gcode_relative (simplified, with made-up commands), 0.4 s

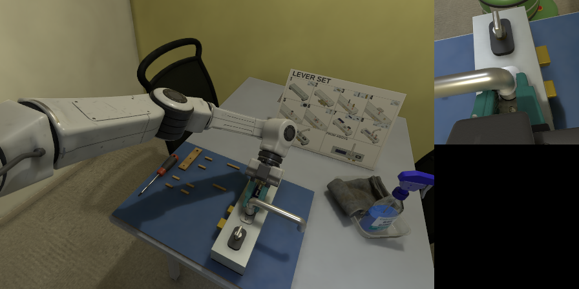R 554 -416 860, -65 38 -66, 51 86 -1, 24. Base. Camera 165 -265 1415, 76 -8 -65, -5 -100 6

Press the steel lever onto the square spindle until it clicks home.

G91 G1 X0.1 Y-0.1 Z0.3 A0.2 B0.0 C0.0 S38.7
